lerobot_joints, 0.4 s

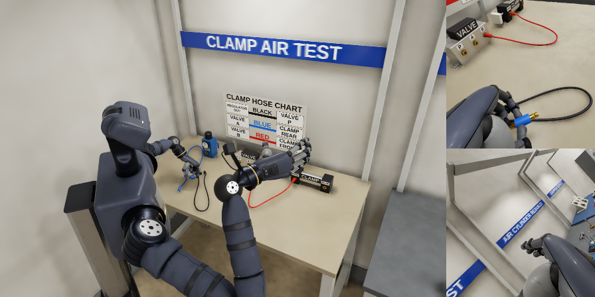R joints 62 45 -18 136 -144 75 -59, 500 -156 648, 59 81 -3, 79 -57 20, 96, tips 15 -12 123, 21 106 124, 4 106 125, -13 107 122, -28 104 102. L joints -37 48 39 87 93 -74 -26, 279 530 66, -22 -46 -86, -97 6 22, 3, tips 18 -34 106, 19 -58 108, 7 -45 63, -10 -43 56, -22 -41 51. Torso joints 835. Base. Camera 172 -874 1150, 17 82 -54, 96 -25 -8
{"right_j1.pos": 62.0, "right_j2.pos": 44.8, "right_j3.pos": -18.1, "right_j4.pos": 136.2, "right_j5.pos": -144.0, "right_j6.pos": 74.7, "right_j7.pos": -59.3, "right_grip.pos": 100, "right_thumb_x.pos": 14.9, "right_thumb_y.pos": -12.0, "right_thumb_z.pos": 123.1, "right_index_x.pos": 21.1, "right_index_y.pos": 105.6, "right_index_z.pos": 124.2, "right_middle_x.pos": 3.9, "right_middle_y.pos": 106.2, "right_middle_z.pos": 125.3, "right_ring_x.pos": -12.5, "right_ring_y.pos": 106.7, "right_ring_z.pos": 121.6, "right_little_x.pos": -28.1, "right_little_y.pos": 104.4, "right_little_z.pos": 102.2, "left_j1.pos": -36.8, "left_j2.pos": 48.3, "left_j3.pos": 39.1, "left_j4.pos": 86.5, "left_j5.pos": 92.5, "left_j6.pos": -74.3, "left_j7.pos": -26.3, "left_grip.pos": 3, "left_thumb_x.pos": 18.5, "left_thumb_y.pos": -33.9, "left_thumb_z.pos": 105.6, "left_index_x.pos": 18.8, "left_index_y.pos": -58.3, "left_index_z.pos": 107.7, "left_middle_x.pos": 6.6, "left_middle_y.pos": -44.6, "left_middle_z.pos": 63.1, "left_ring_x.pos": -10.0, "left_ring_y.pos": -43.1, "left_ring_z.pos": 55.8, "left_little_x.pos": -21.8, "left_little_y.pos": -41.4, "left_little_z.pos": 50.8, "t1.pos": 834.9, "forward.pos": 0.0, "left.pos": 0.0, "turn_left.pos": 0.0}

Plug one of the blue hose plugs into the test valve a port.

{"right_j1.pos": 62.0, "right_j2.pos": 44.9, "right_j3.pos": -18.0, "right_j4.pos": 136.2, "right_j5.pos": -143.9, "right_j6.pos": 74.7, "right_j7.pos": -59.3, "right_grip.pos": 100, "right_thumb_x.pos": 14.9, "right_thumb_y.pos": -11.9, "right_thumb_z.pos": 123.1, "right_index_x.pos": 21.1, "right_index_y.pos": 105.6, "right_index_z.pos": 124.3, "right_middle_x.pos": 3.9, "right_middle_y.pos": 106.2, "right_middle_z.pos": 125.3, "right_ring_x.pos": -12.6, "right_ring_y.pos": 106.7, "right_ring_z.pos": 121.6, "right_little_x.pos": -28.2, "right_little_y.pos": 104.3, "right_little_z.pos": 102.2, "left_j1.pos": -36.9, "left_j2.pos": 51.1, "left_j3.pos": 39.3, "left_j4.pos": 91.8, "left_j5.pos": 85.8, "left_j6.pos": -71.1, "left_j7.pos": 10.7, "left_grip.pos": 0, "left_thumb_x.pos": 19.6, "left_thumb_y.pos": -40.9, "left_thumb_z.pos": 102.0, "left_index_x.pos": 20.3, "left_index_y.pos": -48.3, "left_index_z.pos": 102.2, "left_middle_x.pos": 6.6, "left_middle_y.pos": -44.6, "left_middle_z.pos": 63.0, "left_ring_x.pos": -10.1, "left_ring_y.pos": -43.3, "left_ring_z.pos": 55.7, "left_little_x.pos": -21.4, "left_little_y.pos": -41.4, "left_little_z.pos": 50.8, "t1.pos": 834.8, "forward.pos": -0.1, "left.pos": 0.0, "turn_left.pos": 0.0}
